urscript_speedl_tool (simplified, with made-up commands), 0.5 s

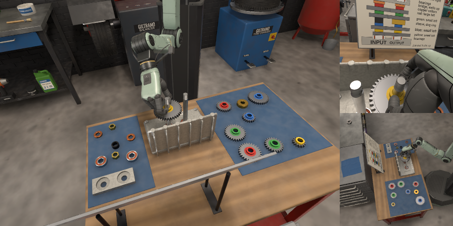R -37 522 552, 40 91 -7, -22 2 -97, 13, tips 23 33 129, 23 77 131, 8 54 76, -14 51 68. Base. Camera 666, -4 70 71, 100 6 0

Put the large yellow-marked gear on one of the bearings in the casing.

speedl(in_tool([-0.053, 0.001, 0.123, 0.00, 0.00, 0.00]), a=5)
rq_move(255)
set_thumb([0.000, 0.000, 0.000])
set_index([0.000, 0.000, 0.000])
set_middle([0.000, 0.000, 0.000])
set_ring([0.000, 0.000, 0.000])
set_base([0.000, 0.000, 0.000])
